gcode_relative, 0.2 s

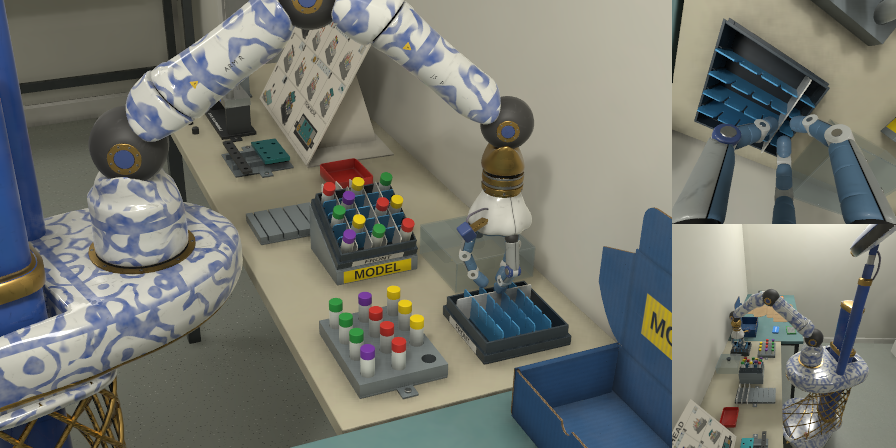R 471 -340 65, -2 -1 -100, 30 95 -2, 18, tips 0 -16 146, 15 8 147, -15 9 147. Base. Camera -450 -1193 818, 52 71 -47, 80 -60 -2

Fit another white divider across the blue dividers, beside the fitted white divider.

G91 G1 X4.3 Y4.1 Z27.4 A0.0 B0.0 C-0.5 S16.6
